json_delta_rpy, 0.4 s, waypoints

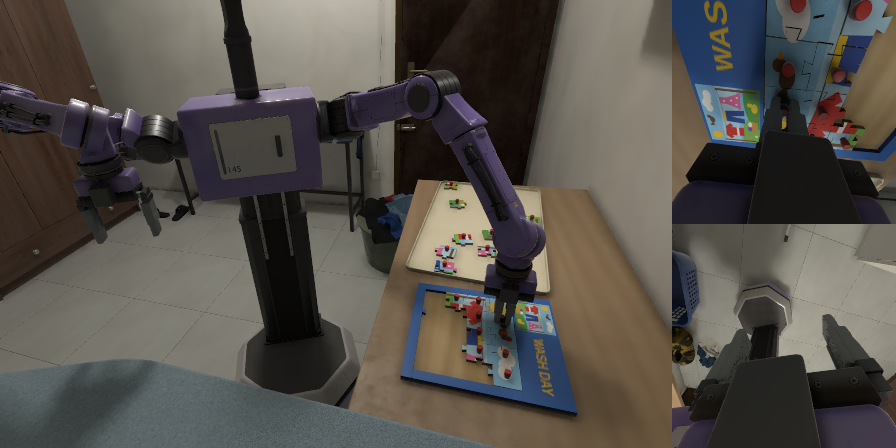R 381 -248 295, 0 0 -100, 0 -100 0, 94. L 509 506 28, 0 1 -100, -50 -87 -1, 11. Base. Camera 1068 89 649, -86 9 -50, 15 99 -7

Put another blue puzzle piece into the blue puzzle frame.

{"right": {"position": {"x": 0.2, "y": 0.0, "z": -0.1}}, "left": {"position": {"x": 0.1, "y": 0.0, "z": -1.2}, "rotation": {"roll": 0.0, "pitch": -0.1, "yaw": 0.0}, "grip": 0.32}, "base": {"forward": 0.1, "left": 0.0, "turn_left": 0.0}}
